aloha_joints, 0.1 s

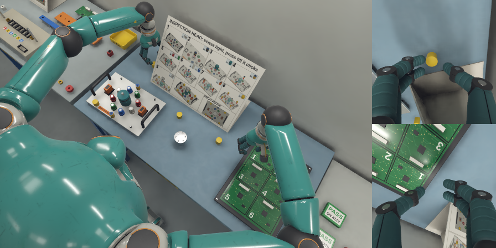R joints 72 71 -58 99 90 -93 -83, 467 -306 122, 0 0 -100, -59 81 -1, 30, tips 0 -24 145, 12 23 147, -12 23 147. L joints 84 44 -75 46 -84 82 0, 609 270 51, -2 -7 -100, 95 -32 1, 29, tips 0 24 145, 12 -22 147, -12 -23 147. Torso joints 486. Base. Camera 99 -273 897, 36 24 -90, 60 -80 2
[1.468, 0.765, -1.314, 0.810, -1.465, 1.435, -0.001, 0.23, 0.000, 0.024, 0.145, 0.012, -0.022, 0.147, -0.012, -0.023, 0.147, 1.265, 1.240, -1.004, 1.729, 1.571, -1.616, -1.445, 0.24, 0.000, -0.024, 0.145, 0.012, 0.023, 0.147, -0.012, 0.023, 0.147, 0.486, 0.000, 0.000, 0.000]

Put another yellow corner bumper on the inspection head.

[1.465, 0.765, -1.316, 0.817, -1.472, 1.424, 0.004, 0.23, 0.000, 0.024, 0.145, 0.012, -0.022, 0.147, -0.012, -0.022, 0.147, 1.263, 1.240, -1.004, 1.727, 1.571, -1.615, -1.446, 0.24, 0.000, -0.024, 0.145, 0.012, 0.023, 0.147, -0.012, 0.024, 0.147, 0.486, 0.000, 0.000, 0.000]
